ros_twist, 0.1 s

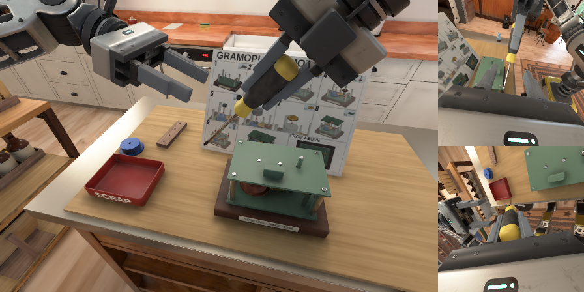R 383 53 330, 0 59 -81, 0 -81 -59, 29. L 382 155 329, 0 -93 -36, -100 0 0, 55. Base. Head 18 41. Camera 120 27 456, 72 24 -66, 31 -95 0

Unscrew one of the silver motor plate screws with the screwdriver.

right_twist: {linear: {x: 0.000, y: 0.000, z: 0.000}, angular: {x: 0.00, y: 0.00, z: 0.00}}
right_gripper: {position: 0.019}
left_twist: {linear: {x: 0.000, y: 0.000, z: 0.000}, angular: {x: 0.00, y: 0.00, z: 0.00}}
left_gripper: {position: 0.055}
cmd_vel: {linear: {x: 0.000, y: 0.000}, angular: {z: 0.23}}
head: {pan: 0.00, tilt: 0.00}
